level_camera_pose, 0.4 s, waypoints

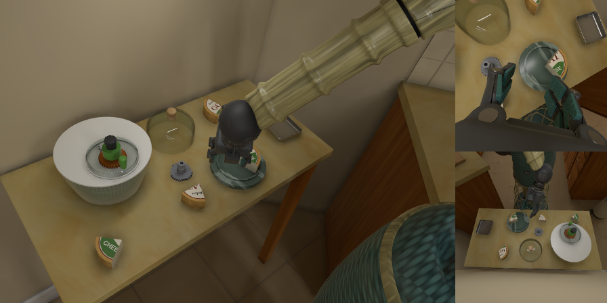R 99 675 618, 3 90 44, 100 0 -5, 67. Camera 1621, 10 73 68, 99 -14 0
R525669405503590544600500495067

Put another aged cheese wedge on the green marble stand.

R505669388483590541592500539071
